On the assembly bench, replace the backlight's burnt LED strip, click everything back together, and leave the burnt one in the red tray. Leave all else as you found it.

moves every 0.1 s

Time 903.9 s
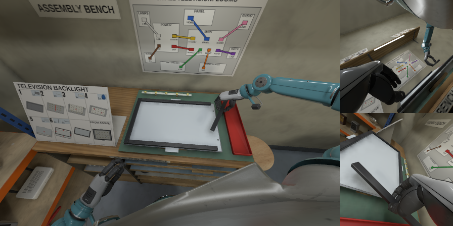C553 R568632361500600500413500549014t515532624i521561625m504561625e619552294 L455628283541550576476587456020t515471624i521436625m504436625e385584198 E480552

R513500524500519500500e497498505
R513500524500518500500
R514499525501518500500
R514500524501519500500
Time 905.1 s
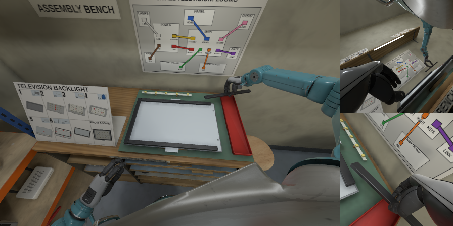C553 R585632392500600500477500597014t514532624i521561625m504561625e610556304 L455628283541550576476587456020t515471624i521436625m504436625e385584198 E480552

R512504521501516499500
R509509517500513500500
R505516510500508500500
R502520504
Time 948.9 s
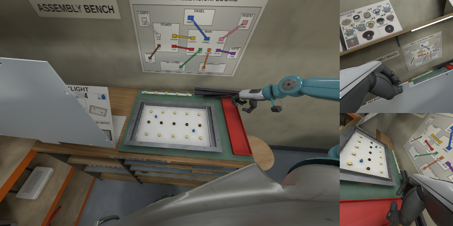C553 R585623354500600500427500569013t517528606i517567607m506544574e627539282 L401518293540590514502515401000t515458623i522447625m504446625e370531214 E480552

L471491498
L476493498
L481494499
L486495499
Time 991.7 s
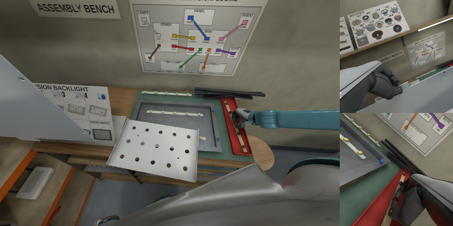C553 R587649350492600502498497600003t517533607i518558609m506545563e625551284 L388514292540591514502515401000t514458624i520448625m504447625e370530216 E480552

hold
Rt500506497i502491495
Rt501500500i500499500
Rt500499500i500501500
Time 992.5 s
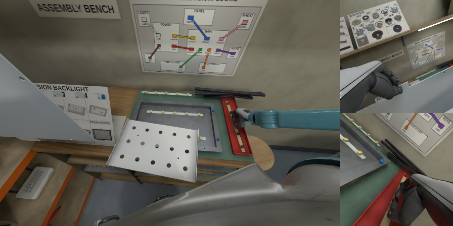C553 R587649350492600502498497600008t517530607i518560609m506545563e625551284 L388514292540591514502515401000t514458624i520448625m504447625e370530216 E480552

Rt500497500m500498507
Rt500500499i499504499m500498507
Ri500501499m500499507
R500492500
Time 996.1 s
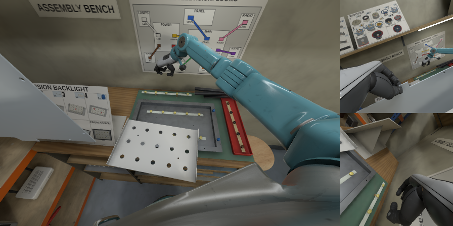C553 R491609400502598521403497523011t517528606i517566608m506544574e548559325 L387514292540591514502515401000t514458624i520448625m504447625e370530216 E480552

R500520500e501526501 L500518501e499523510
R500525500e501531501 L500524501499500500500e498528509
R500526500e501531501 L500525501e498528507
R500523500500500500500e501528502 L500522500e498525506
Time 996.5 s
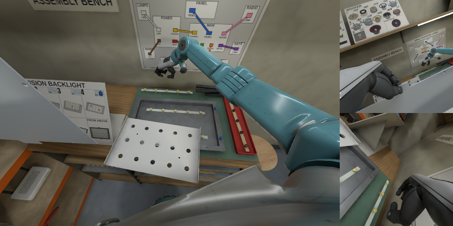C553 R492611398502598521403497523011t517528606i517566608m506544574e549564323 L388516290540591514502514401000t514458624i520448625m504447625e370534217 E480552

R500520500e502527503 L500518500e498523507
R500519500e503528503 L500518500e498523508
R500520501e503528503 L500519501e498524507
R500520500e503528503 L500520500e498524507
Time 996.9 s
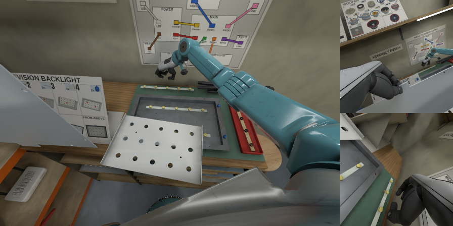C553 R493611396502598521403497523011t517528606i517566608m506544574e551568322 L389516288540591513502514401000t514458624i520448625m504447625e370537217 E480552

R500520500e503528503 L500519499e498523506
R500520500e503529503 L500519499e498524506
R500521500e503530503 L500520500e498525507
R501521500e504530503 L500521500e498526508
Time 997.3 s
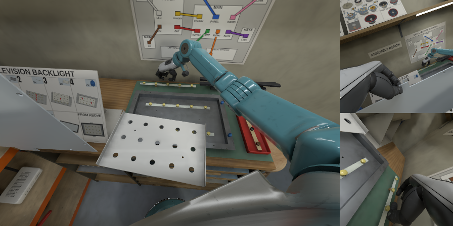C553 R494611393502598521403497523011t517528606i517566608m506544574e554570320 L390516285540591514502514401000t514458624i520448625m504447625e370537216 E480552

R501518500e504529503 L500518499e498524509
R500511499e503527503 L501512498e499520512
Re501516502 L501503498e499511509
Le500504504
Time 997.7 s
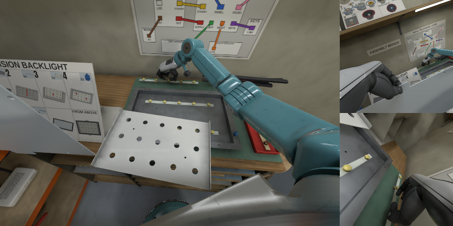C553 R495608389502598521403497523011t517528606i517566608m506544574e556573318 L392513281540591514502514401000t514458624i520448625m504447625e371537217 E480552

hold
hold
R500502500
hold
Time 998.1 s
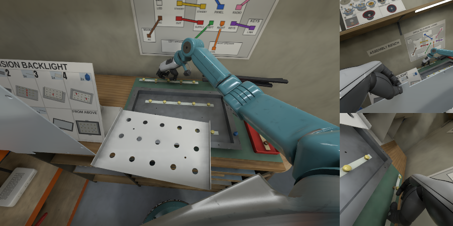C553 R495608390502598521403497523011t517528606i517566608m506544574e556573318 L392513281540591514502514401000t514458624i520448625m504447625e371537217 E480552

R501502504
R502505514 L500500499501500500500
R502510518 L500500500
R501513514
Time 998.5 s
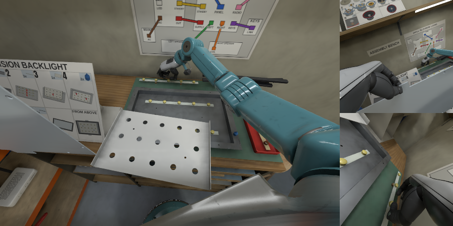C553 R496610394502598520403497523011t517528606i517566608m506544574e552569319 L392514281540591514502515401000t514458624i520448625m504447625e371537217 E480552

R500514507
R501514503
R501511501
hold
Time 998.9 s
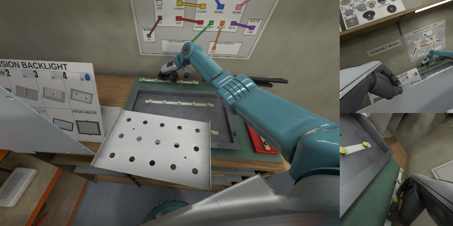C553 R496616396501598521403497523011t517528606i517565608m506544574e549568320 L392513281540591514502515401000t514458624i520448625m504447625e370537217 E480552

R500502500
hold
hold
Rt501505500i501495500
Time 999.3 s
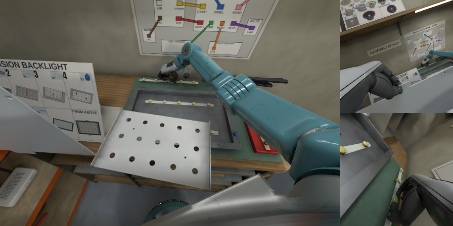C553 R496616396501598521403497523011t517528606i517565607m506544574e549568320 L392513281540591514502515401000t514458624i520448625m504447625e370537217 E480552

hold
hold
Rt500498500i500495500
hold
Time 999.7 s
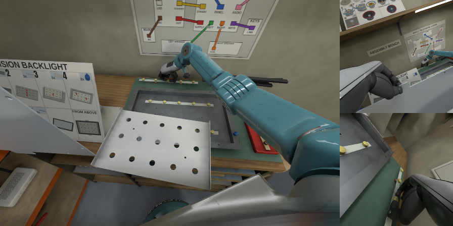C553 R496616396501598521403497523005t518532606i518561607m506544574e549568320 L392513281540591514502515401000t514458624i520448625m504447625e370537217 E480552

Ri500496500
Rt500501500i500499500
Rt501506498i501496498m500500498
Rt501511496i502492495m500500497
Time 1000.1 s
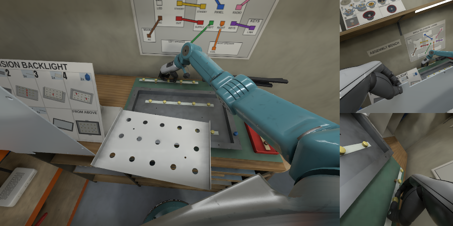C553 R496616396502598521403497523005t518531606i519557607m506544574e549568320 L392513281540591514502515401000t514458624i520448625m504447625e370537217 E480552

Rt501512495i502490494m500500497
R501499499t501510495m500500497
R501493499t501511495i502487494m500500497
R501487498t501510495i502488494m500500497
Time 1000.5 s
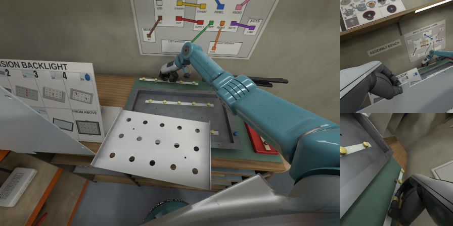C553 R496615396502598521403497523003t518533606i518558608m506544570e550568319 L392513281540591514502515401000t514458624i520448625m504447625e371537217 E480552

R502483495t500506497i502491496m500500497
R503483492t499504497i501493496m500500497
R504484492m500500497
R503487493500500501500m500500497
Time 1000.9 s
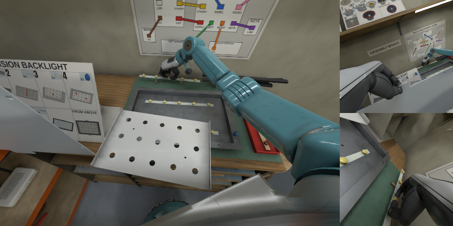C553 R497608393502598521403497523003t518533607i518558608m507544566e554570319 L392513281540591514502515401000t514458624i520448625m504447625e370537217 E480552

Rm500500497
hold
R500500500
hold
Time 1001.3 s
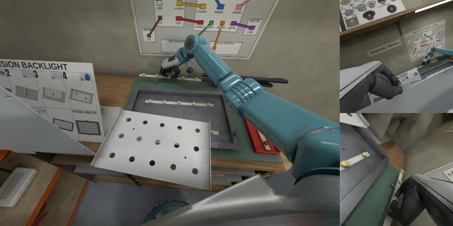C553 R498606392501598521403496523003t518533607i518558608m507544563e556571319 L392513281540591514502515401000t514458624i520448625m504447625e371537217 E480552

R500499499
R501496490 Lt504474488
R503492479
R505488470m500501499
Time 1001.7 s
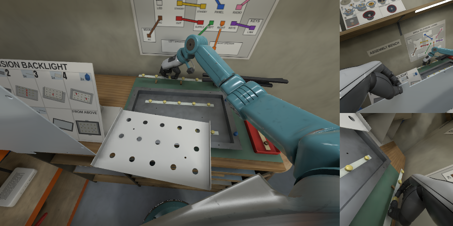C553 R498605388501598521403496523003t518533607i518558608m507544563e560574317 L392513281540591514502515401000t514458624i520448625m504447625e371537217 E480552

R506488466t500506496i502491495
R509492461t500507496i502490494
R512496456499498499500t500508495i502489493
R514498453t500510495i502488493
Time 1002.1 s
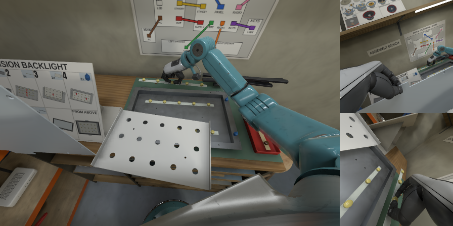C553 R501601375501598522403496523003t518533607i518558608m507545562e571581312 L392513281540591514502515401000t514458624i520447625m504447625e371537217 E480552

R514499453499498500500t500511494i503487492
R514502454499498500500
R513505456499498500500
R509514465
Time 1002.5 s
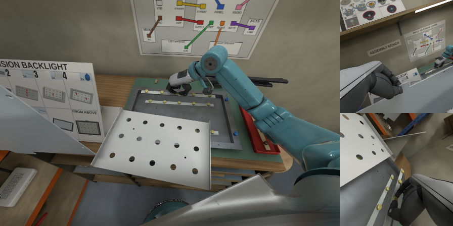C553 R508601353501598522402497520003t518533607i518558608m507545562e584586304 L392513281540591514502515401000t514458624i520447625m504447625e370537217 E480552

R504521476
R500520486
R500515491499499499500t500508496i502490494
R500512494t499504497i501493496
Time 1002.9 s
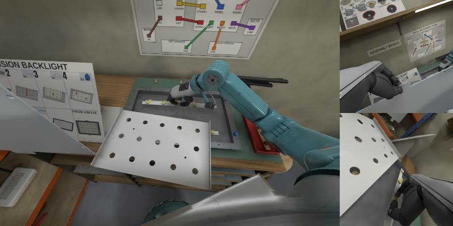C553 R509608346501598521402497519003t518533607i518558608m507545562e588589298 L392513281540591514502515401000t514458624i520447625m504447625e370537217 E480552

R500510494
R499506496
hold
R500500500
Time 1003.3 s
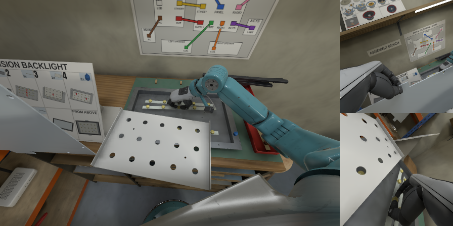C553 R509612344502598521402498519003t517533607i518558608m507545562e588590297 L392513281540591514502515401000t514458624i520447625m504447625e370537217 E480552

hold
hold
R500501496500501501500
R500503493
R500504491501501501500
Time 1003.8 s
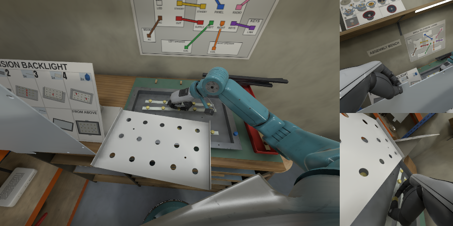C553 R509612342501598521402497520003t517533607i518558608m507545562e589591296 L392513281540591514502515401000t514458624i520447625m504447625e370537217 E480552

R499504491501501501500
R499503491500502501500
R499504491
R499504491500501500500
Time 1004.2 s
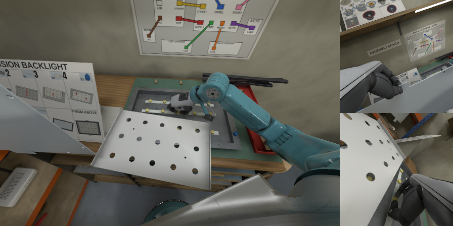C553 R509614339500598521402496522003t517533607i518558608m507545562e590593293 L392513281540591514502515401000t514458624i520447625m504447625e370537217 E480552

R500504492501501500500
R500503495
R500504498
R500504500
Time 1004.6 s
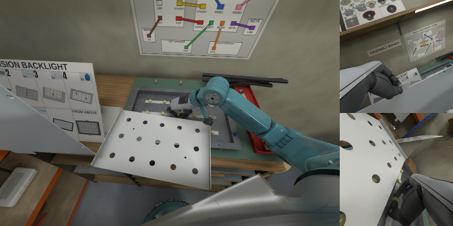C553 R508616337500598522403495522003t517533607i518558608m507545562e591593291 L392513281540591514502515401000t514458624i520447625m504447625e370537217 E480552

R500504500
hold
hold
R500505500t500503498
R500509500
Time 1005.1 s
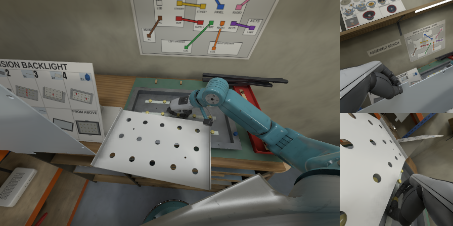C553 R508616337500598522403495522003t517533607i518558608m507545562e591594290 L392513281540591514502515401000t514458624i520447625m504447625e370537217 E480552

R500510500t500505497i502492495
R500511500t500506497i502490495
R500508499t501508496
R500504499t501509496i502489495
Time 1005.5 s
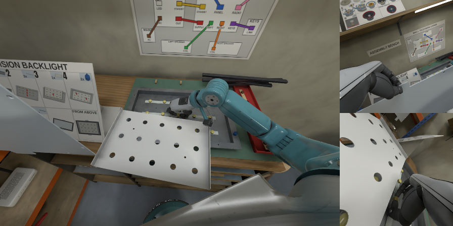C552 R508617337500597522403495523004t517533606i519558607m507545562e591594291 L392514281540591514502515401000t515458624i520447625m504447625e370537217 E480552

R500500499t501511495i502487494
R500496499
R500495499t502511494i503487493
hold
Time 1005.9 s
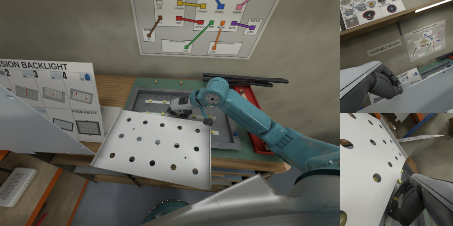C553 R509616337501598521403496522003t517533607i518558609m507545562e591593290 L392513281540591514502515401000t514458624i520447625m504447625e371537216 E480552

R500496500
hold
hold
Rt500506497i501493496
Rt499500500i499500500
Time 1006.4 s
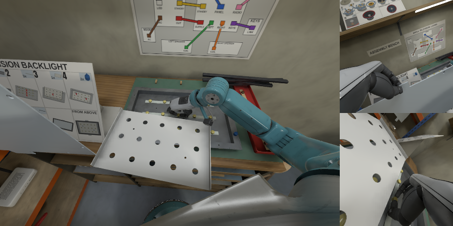C553 R509616337501598522403496522003t518533607i518558609m507545562e591593291 L392513281540591514502515401000t514458624i520447625m504447625e371537217 E480552

Rt500499500i500501500
Rt500498500i500502500
Rt500497500i499503500
Rt500494501i499508499m500499505
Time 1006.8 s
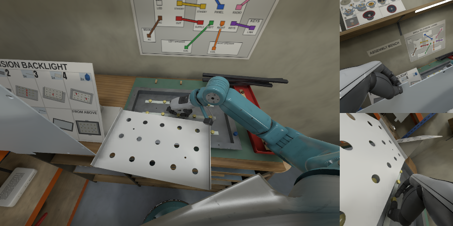C553 R509615337500598522403495522007t517531607i518560609m507545563e591593291 L392514281540591514502515401000t514458624i520447625m504447625e370537217 E480552

Rt500497500m500499506
Ri500504499m500500506 Lt503474488i500520490
Ri500501500m500500506
Rm500500505
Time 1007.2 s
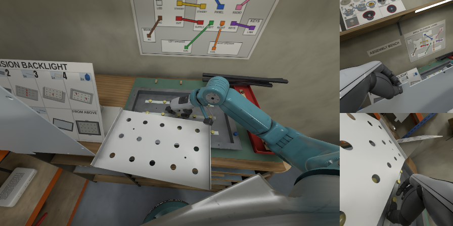C553 R509615337500598522403495522012t518528607i518566608m507544571e591593291 L392513281540591514502515401000t514458624i520447625m504447625e370537217 E480552

R500498501t500500499m500499504
R500493503m500500503
R500487505
R501483505
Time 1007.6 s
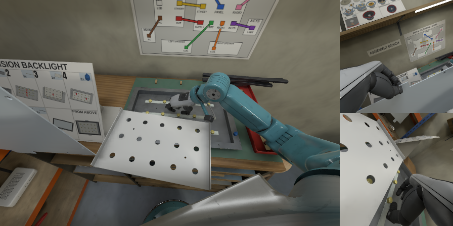C553 R509612338500598522403495522012t518528606i518566608m507544574e591592293 L392513281540591514502515401000t514458624i520447625m504446625e370537217 E480552

R501486504
hold
hold
hold
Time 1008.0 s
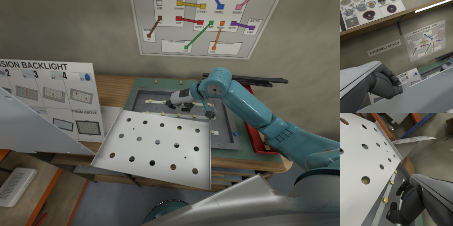C553 R509609339500598522403495522012t518528606i518566608m507544574e590591295 L392513281540591514502515401000t514458624i520447625m504446625e370537217 E480552

R500497500 L500497499i499519490
R500492500e502490500 L501491498e502494504
R500484500e505479500 L501484498e503487504
R501477499e505471500 L501477498i498517492e504479503
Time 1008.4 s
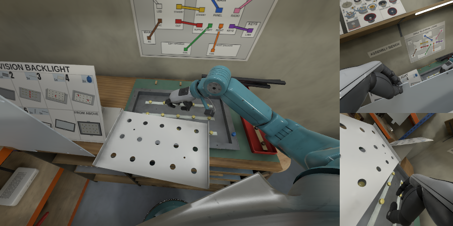C553 R508608341500598522403495522012t518528606i518566608m507544574e590591297 L391513282540591514502515401000t515458624i522448625m504446625e370538219 E480552

R501473499e505469501 L500473499e504475504
R500473500e503470501 L500472500e504474504
R500476500500500501500e502473499 L500475500t503475488i499519490e504476502
R500479500e502475498 L500478500i500521489e503478500
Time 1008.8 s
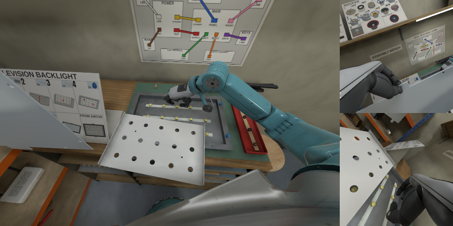C553 R507607344500598522403495522012t518528606i518566608m507544574e590588300 L390511285540591514502515401000t515458624i521447625m504446625e371538224 E480552

R500481500e502476498 L500480500i499520490e503479500
R500479500e501475499 L500479501i498517492e503479501
R500480500e501476498 L500479501e503479500
R500480500e501475499 L500478500i499518491m500510495e503478500
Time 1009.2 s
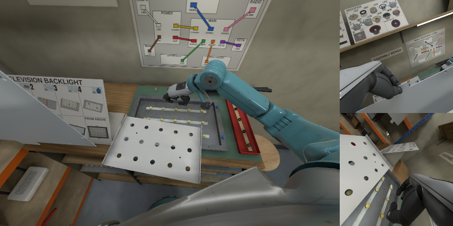C553 R506607347500598522403495522012t518528606i518566608m507544574e589587302 L389512288540591514502515401000t513457624i517447625m504446625e371538227 E480552

R500480500e501475499 L500479500i501522488e503479501
R500481501e501476499 L500481501e503480500
R500487500e501478497 L499486501i500520490m501507497e502484498
R500494500e501486498 L499493501i498516492
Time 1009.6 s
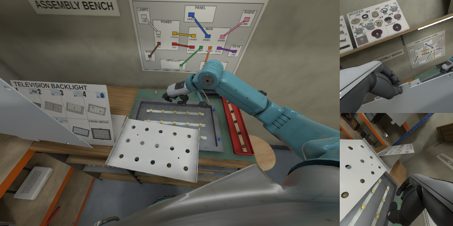C553 R505609349500598522403495522012t518528606i518566608m507544574e589584304 L388513291540591514502514401000t514458624i522448625m503446625e371538229 E480552

hold
Lm501509495
Li497514493m501510494
Li496513494
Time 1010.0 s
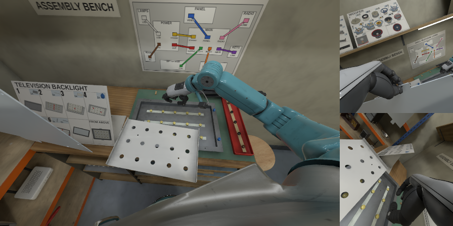C553 R505610349500598522403495522012t518528606i518566608m507544574e589584304 L388514291540591514502515401000t514458624i525449625m504445625e371538229 E480552

hold
Rt500500501i500501501
Rt500496506i499507509m499500508 Lt505475488i498517492
Rt501484516i500521517m498509529
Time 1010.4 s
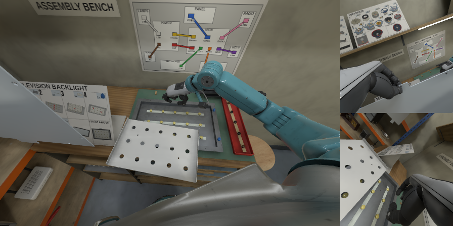C553 R505609349500598522403495522016t518526610i517570614m506543579e589584304 L388514291540591514502515401000t514458624i520447625m504446625e371538229 E480552

Rt499469517i501533515m498536546 Li499519491
Rt500469511i503528507m498559540
Rt499475502i504515500m499553521
Rt498488498i503507498m500527504
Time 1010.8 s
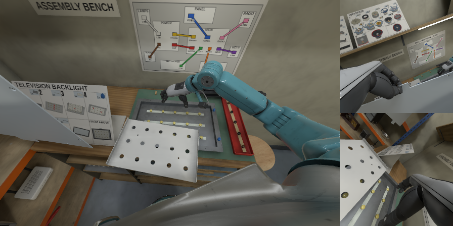C553 R505609349500598522403495522095t517491624i520603625m504600626e589584304 L388514291540591514502515401000t514458624i521448625m504446625e371538229 E480552

Rt498494499m500511500
Li498517492
R501500498t499508501i500496500m500495500
R503501495499500499500t500511501i500491500m500489499
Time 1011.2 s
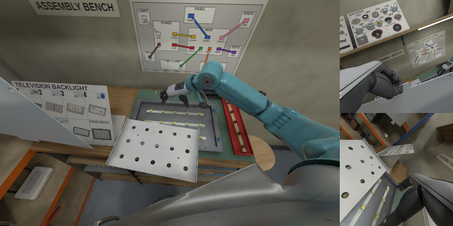C553 R505609349500598522403495522093t515492624i521600626m504602625e590584304 L388514291540591514502515401000t515458624i525448625m504446625e371538229 E480552

R506503491t500513501i501490500m500489500 Li496513494m500510495
R507505487498499500500t500512500m500488500
R509506483497499500500t499512500i500493499m500487500
R510506480497499500500t499513500i500489500m500488500 Lt505475488i496515493
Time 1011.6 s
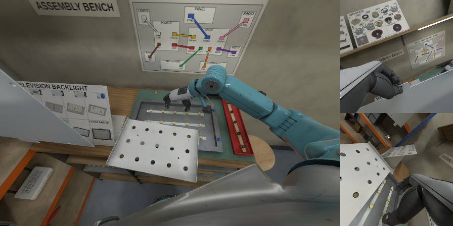C553 R508612343500598519402496522065t515508624i521589625m504586625e593584301 L388514291540591514502515401000t515458624i523447625m503446625e371538229 E480552

R511507479497499500500t500512500i500488500m500488500
R512507479497499500500t500511500i500488500m500488500 Li498518491m501509496
R512507478497499500500t500509500i500488500m500488500 Lt507475488i502522489
R511508478497499500500t500509500i500488500m500488500
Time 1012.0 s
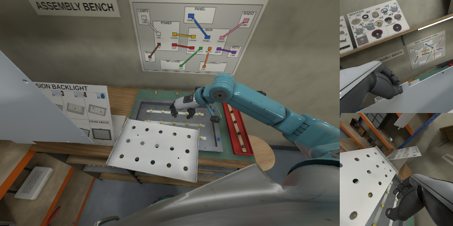C553 R513615334500599515402497520037t515520625i521573626m504571625e600583296 L388514291540591514502515401000t515458624i521447625m504447625e371538229 E480552

R511508478497499500500t500509500i500488500m500489500 Li499519491
R511507478497499500500t500510500i500494500m500495500
R512507478496499500500t500504500i500494500m500496500
R512508478496499500500t500504500i500496500
